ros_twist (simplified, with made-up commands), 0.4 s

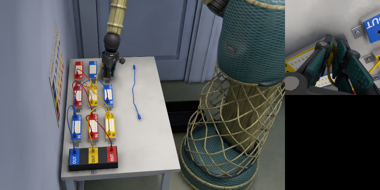R 648 -431 52, 4 -12 -99, 97 26 1, 11. Camera 1385 810 1219, -46 -58 -68, -81 59 4

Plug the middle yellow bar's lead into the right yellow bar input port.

twist: {linear: {x: 0.000, y: 0.000, z: 0.000}, angular: {x: 0.00, y: 0.00, z: 0.00}}
gripper: {position: 0.026}
